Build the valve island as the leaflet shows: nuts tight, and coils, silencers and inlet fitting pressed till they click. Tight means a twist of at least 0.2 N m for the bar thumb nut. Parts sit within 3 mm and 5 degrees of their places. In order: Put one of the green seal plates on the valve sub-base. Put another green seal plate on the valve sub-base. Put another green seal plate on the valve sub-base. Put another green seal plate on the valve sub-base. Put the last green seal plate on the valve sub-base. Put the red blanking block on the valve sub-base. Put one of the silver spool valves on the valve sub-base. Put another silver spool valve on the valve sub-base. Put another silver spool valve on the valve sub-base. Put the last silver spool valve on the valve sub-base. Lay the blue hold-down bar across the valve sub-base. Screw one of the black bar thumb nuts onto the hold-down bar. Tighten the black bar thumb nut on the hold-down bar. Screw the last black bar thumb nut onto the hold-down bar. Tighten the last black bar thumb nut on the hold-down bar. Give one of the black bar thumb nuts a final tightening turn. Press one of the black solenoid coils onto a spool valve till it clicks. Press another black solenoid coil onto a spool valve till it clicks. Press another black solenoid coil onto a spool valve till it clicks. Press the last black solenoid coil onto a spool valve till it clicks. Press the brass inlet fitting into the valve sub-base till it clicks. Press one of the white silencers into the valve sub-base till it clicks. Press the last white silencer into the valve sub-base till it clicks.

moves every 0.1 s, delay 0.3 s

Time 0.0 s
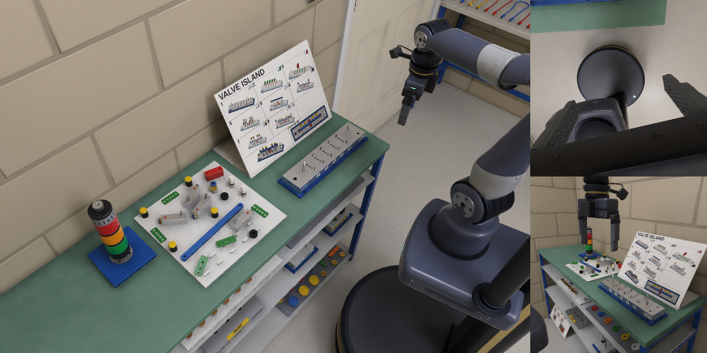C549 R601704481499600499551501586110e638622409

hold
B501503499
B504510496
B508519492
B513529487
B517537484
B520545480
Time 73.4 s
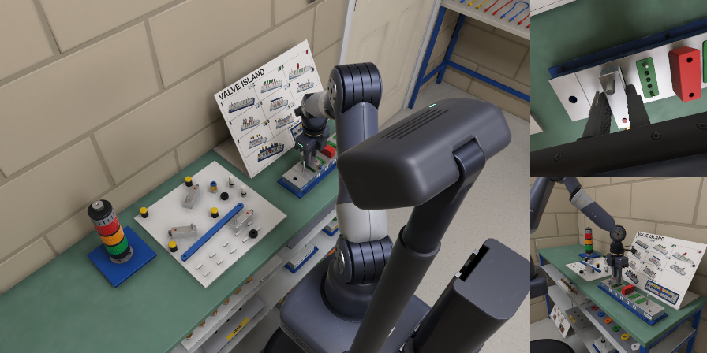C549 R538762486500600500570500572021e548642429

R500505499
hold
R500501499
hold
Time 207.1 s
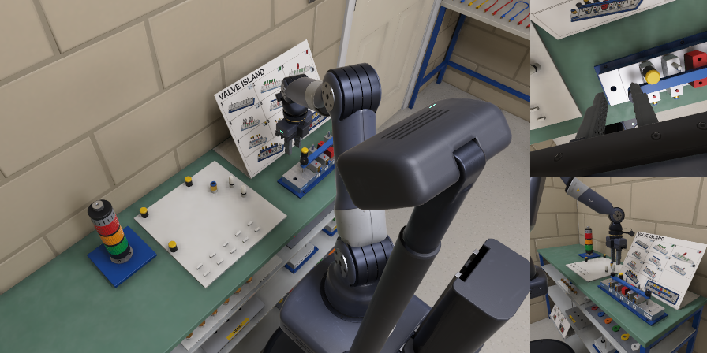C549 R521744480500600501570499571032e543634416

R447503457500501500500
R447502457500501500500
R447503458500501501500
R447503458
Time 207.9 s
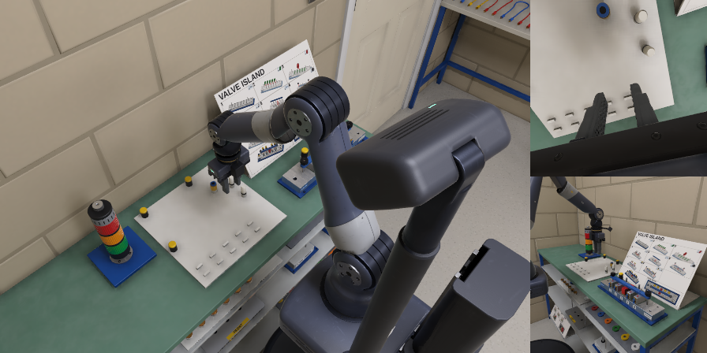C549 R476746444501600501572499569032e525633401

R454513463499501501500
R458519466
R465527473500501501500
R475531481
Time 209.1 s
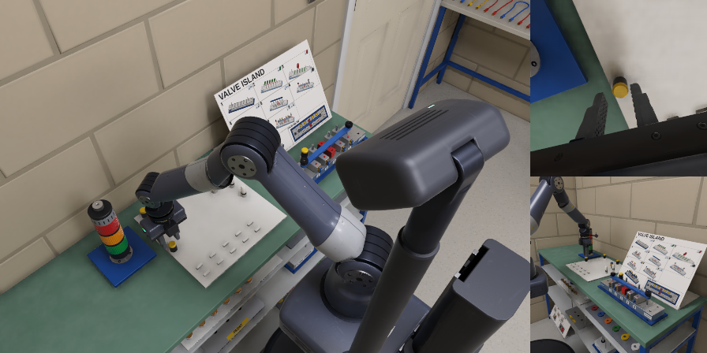C549 R437765413500600500574500567032e496649393

R502499501
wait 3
R502508500
R503517500
R502519500
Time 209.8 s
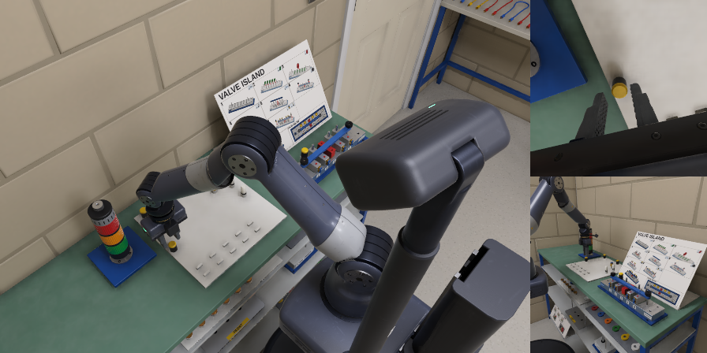C549 R437765413500600500574500567032e496649393

R501514500
R501507500
hold
R502500500
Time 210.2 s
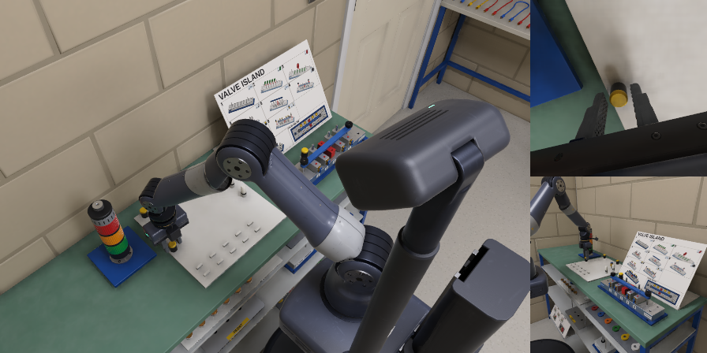C549 R437772413500600500574500567032e494652394

hold
R501499500500500500468
hold
hold
hold
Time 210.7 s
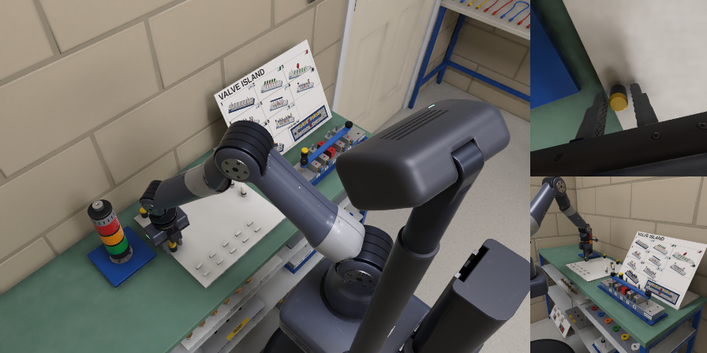C549 R437773413500600500574500567032e493653395

hold
hold
R502488500
R503476502
R509461507
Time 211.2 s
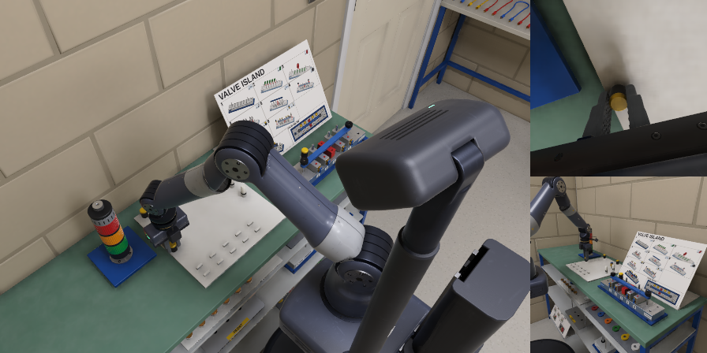C549 R437773413500600500574500567021e493653395

R518452513
R529453523
R539463531500499499500
R546476537
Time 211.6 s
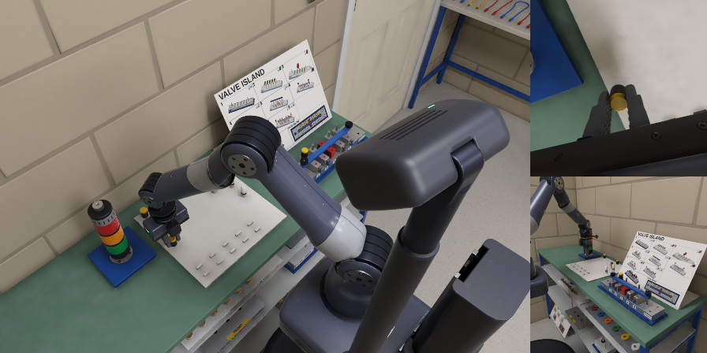C549 R439764414500600500574500567021e498648394

R551484541500499500500
R553493543500499500500
R555497544500499499500
R556500545500499499500
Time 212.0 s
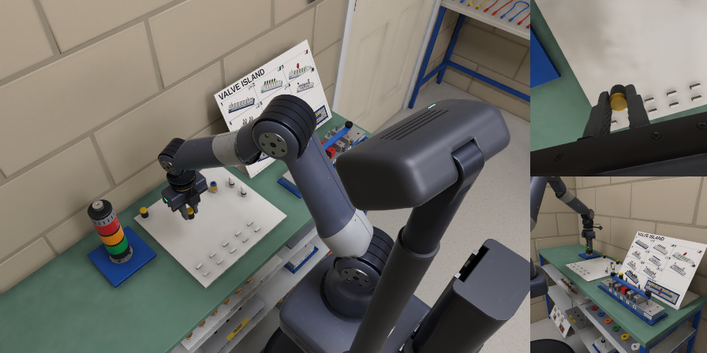C549 R457747429500600500574500568021e517635397

R555500545
R555500545501499499500
R554500544
R555500545500499500500
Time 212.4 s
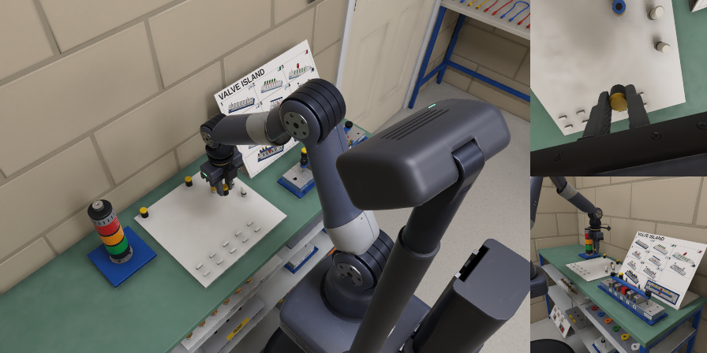C549 R480746448500600499572501569021e528633404

R555500544500499500500
R555500544501499499500
R553500544501499499500
R552501543500499499500
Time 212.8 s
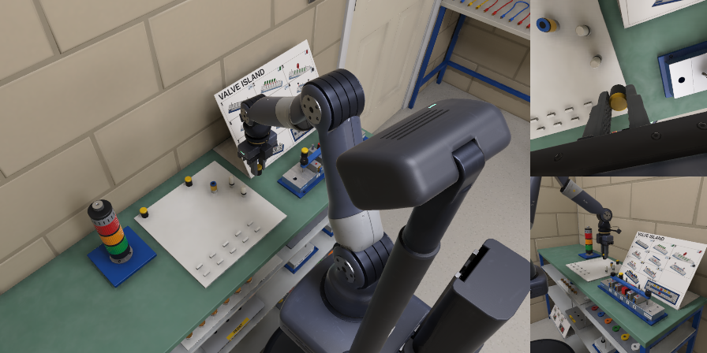C549 R500746465499600499572501570021e535633410

R550502541500499499500
R545504537
R541506533501499500500
R527509522
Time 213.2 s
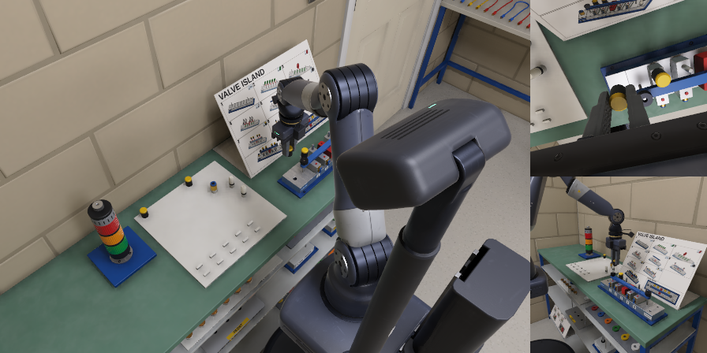C549 R523746483500600499570501571021e543636419

R515511512
R505507504
R501502501
hold
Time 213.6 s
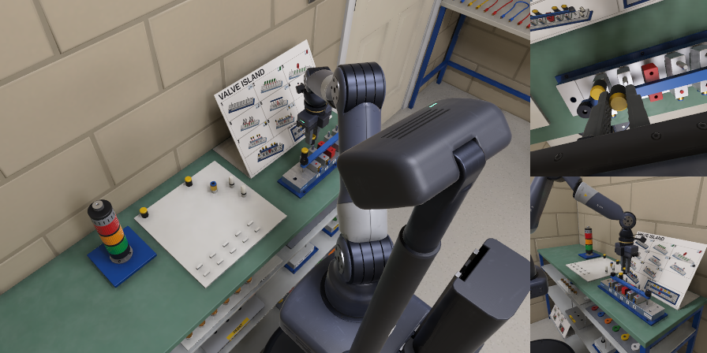C549 R540748497499600500569501572021e550641428

hold
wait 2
R499500498
hold
hold
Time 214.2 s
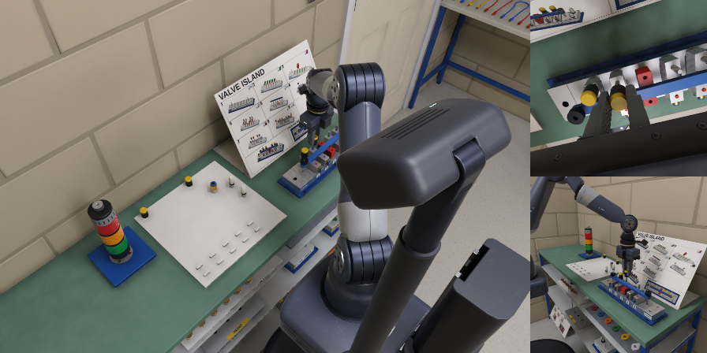C549 R541751498500600500570500572021e550643430

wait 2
R500501500
R500503500
R500504499
R500505499
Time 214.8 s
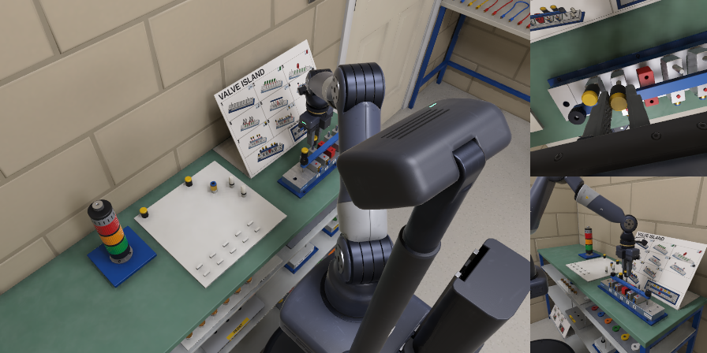C549 R541751498500600500570500572021e550643430

R500505499
R500505499
R500505499
R500505499
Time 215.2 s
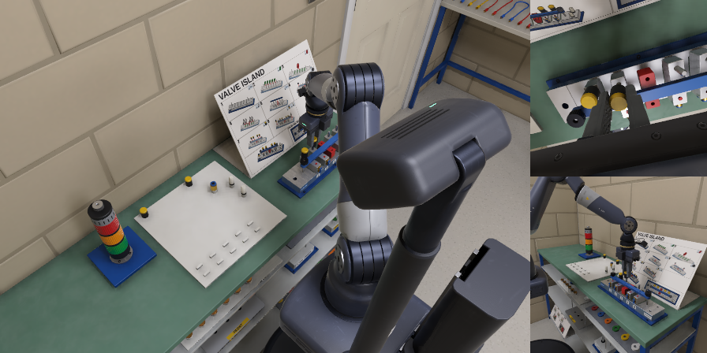C549 R541753498500600500570500572021e550643431

R501505499
R501505499
R500506499
R500505499
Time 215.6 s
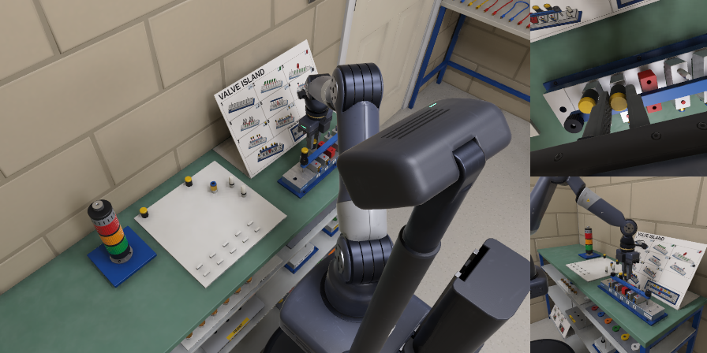C549 R540755498500600500570500572021e550644432

R500504499
R500504499
R500506499
R500507499
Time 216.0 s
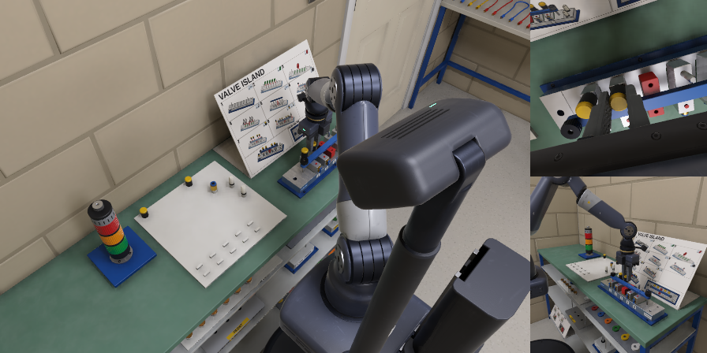C549 R541757498500600500570500572021e550645433

R500509499
R500510499
R500500500
R500500499
hold
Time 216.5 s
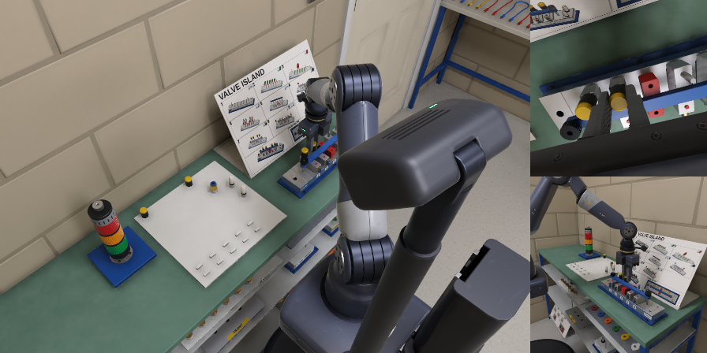C549 R541758498500600501570500572021e549646433

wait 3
R500499498
R500498498
hold
hold
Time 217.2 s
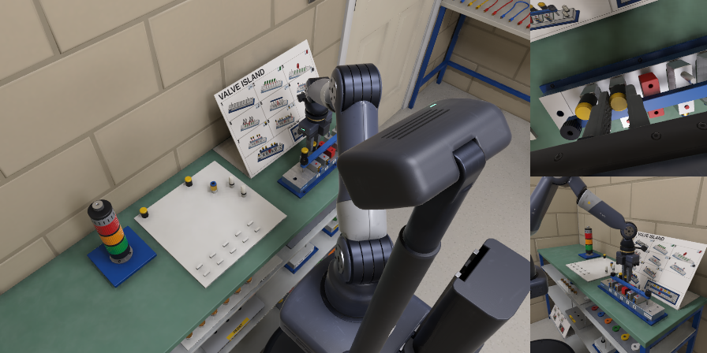C549 R541758498500600500570500572021e550645433

R500498499499500500510
R500498499499500500506
hold
hold
hold
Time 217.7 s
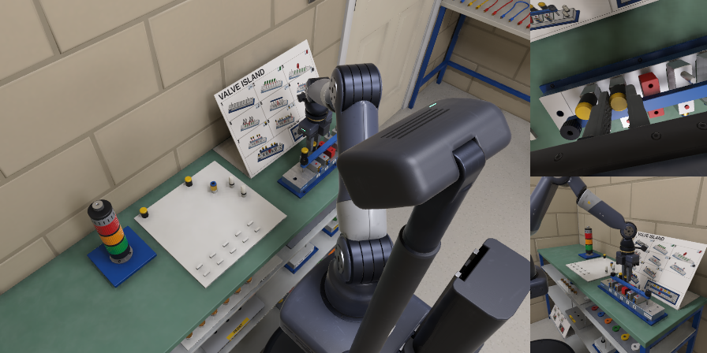C549 R541758498500600500570500572021e550645433

R501499499
hold
hold
hold
R500490499
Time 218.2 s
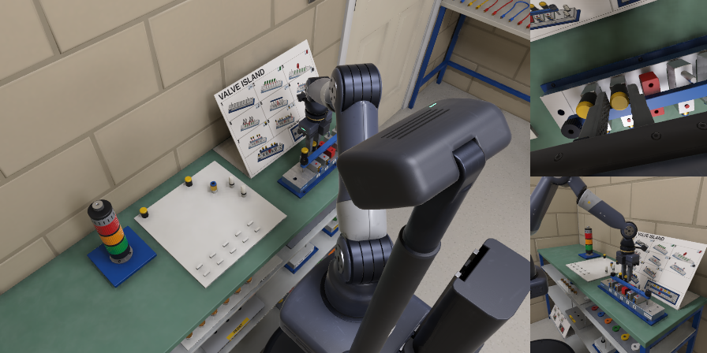C549 R541757498500600500570500572027e550645433

R499478499
R497465497
R491459494501500500505
R474471483501500501500
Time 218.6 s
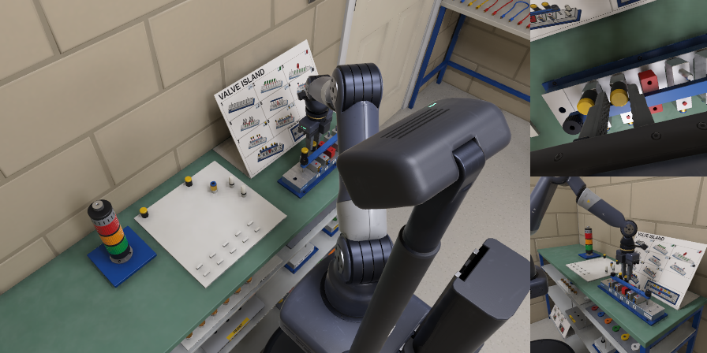C549 R540753498500600500570500572027e550643431

R456489472501500502500
R446500468502501502500
R444503468503501502500
R442505470502500503500
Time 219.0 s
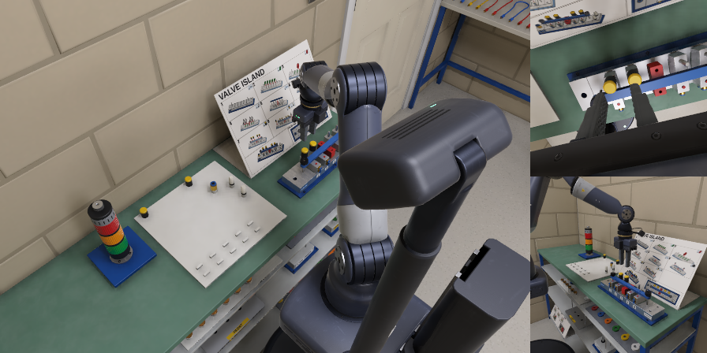C549 R529741491498600501570500572032e547637421

R440505473502500503500
R437506478502500503500
R436506484502500503500
R434505489502500503500
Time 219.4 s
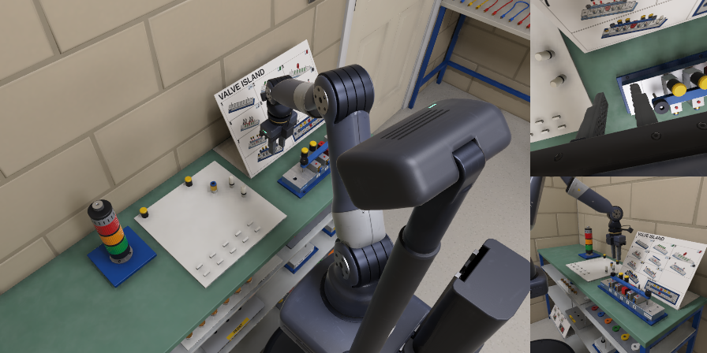C549 R508743480496600505570499571032e540635415

R434505493502500503500
R435506497502501503500
R436508500502501503500
R439514501502500503500
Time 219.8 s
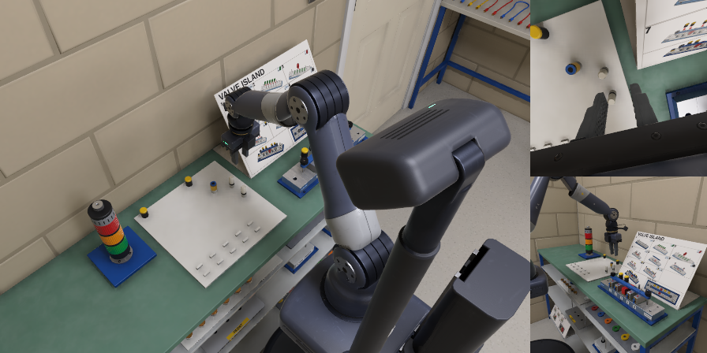C549 R480745473493599508570499571032e528637414

R448520501502500503500
R459528501
R472533501501500502500
R485530501
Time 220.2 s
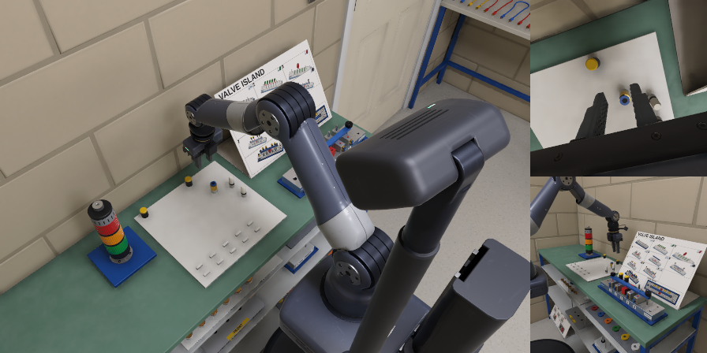C549 R453750473490599511571500571032e513647416

R495520501
R500510501
hold
hold
